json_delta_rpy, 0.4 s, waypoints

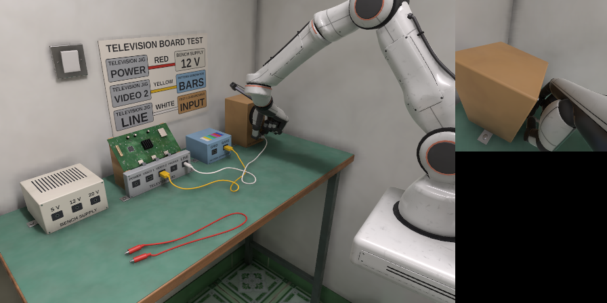R 687 -211 35, 26 -2 -97, -8 -100 0, 0, tips 22 53 154, 27 77 157, 9 64 89, -15 61 79, -31 59 72. Base. Camera 45 789 508, 57 -71 -41, -78 -63 0

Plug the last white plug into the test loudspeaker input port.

{"arm": {"position": {"x": 9.6, "y": 0.5, "z": 0.1}, "rotation": {"roll": 0.0, "pitch": 0.0, "yaw": 0.2}, "thumb": {"thumb_x": 6.9, "thumb_y": 17.0, "thumb_z": -9.1}, "index": {"index_x": 2.4, "index_y": -16.5, "index_z": -10.2}, "middle": {"middle_x": 0.0, "middle_y": 0.0, "middle_z": -0.1}, "ring": {"ring_x": -0.5, "ring_y": -0.3, "ring_z": 0.4}, "little": {"little_x": 0.6, "little_y": 0.0, "little_z": 0.0}}, "base": {"forward": 0.1, "left": 0.0, "turn_left": 0.0}}
